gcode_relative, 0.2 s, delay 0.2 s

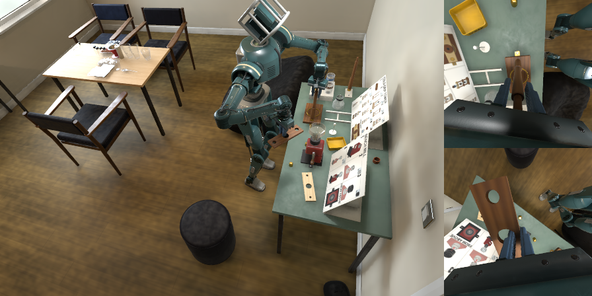R 329 -363 1091, 1 -1 -100, -88 48 -1, 11. L 362 118 987, 0 0 -100, -99 11 0, 31. Base. Camera 684 -1340 2224, -41 51 -76, 86 50 -13

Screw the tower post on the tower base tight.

T1 G91 G1 X0.0 Y0.0 Z0.0 A0.0 B0.0 C0.0 S0.2
T2 G91 G1 X0.0 Y0.0 Z0.0 A0.0 B0.0 C0.0 S0.0
